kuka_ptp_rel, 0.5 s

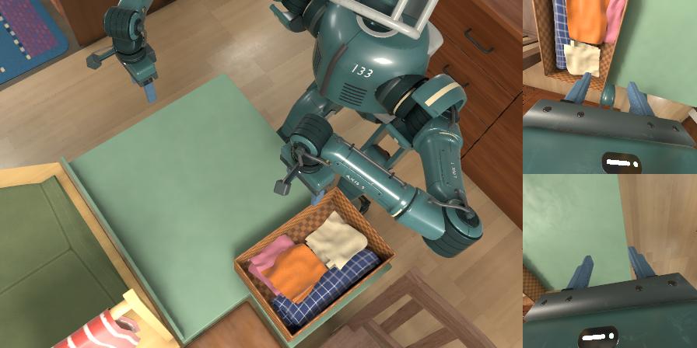R joints 114 47 -102 86 -71 95 39, 503 -262 187, 0 7 -100, -1 -100 -7, 63. L joints 116 45 -88 113 114 -106 72, 371 179 225, -1 8 -100, 3 -100 -8, 65. Torso joints 247. Base. Camera 734 437 1212, -28 -31 -91, -79 61 4

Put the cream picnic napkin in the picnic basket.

R: PTP_REL {A1 2.70, A2 -1.80, A3 0.13, A4 -1.82, A5 0.21, A6 4.22, A7 0.13}
R: GRIP(76.2)
L: PTP_REL {A1 4.91, A2 -15.95, A3 -6.47, A4 -8.82, A5 2.55, A6 2.00, A7 3.18}
L: GRIP(76.6)
SET_torso({t1 -1.0})
